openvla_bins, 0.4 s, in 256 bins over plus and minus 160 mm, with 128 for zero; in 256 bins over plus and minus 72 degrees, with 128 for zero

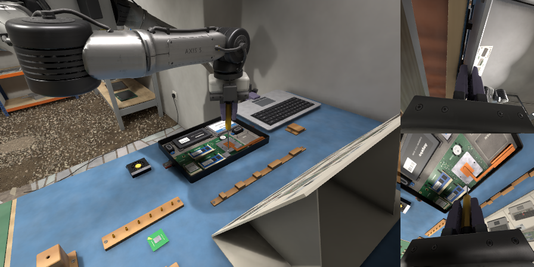R 75 -54 570, 7 84 54, 100 -5 -5, 16. L 244 -154 943, 55 42 -72, -6 -84 -54, 5. Base. Camera 406, -7 -84 -54

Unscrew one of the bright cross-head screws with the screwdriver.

131 129 127 134 205 177 0 128 128 128 128 128 128 0 128 128 128
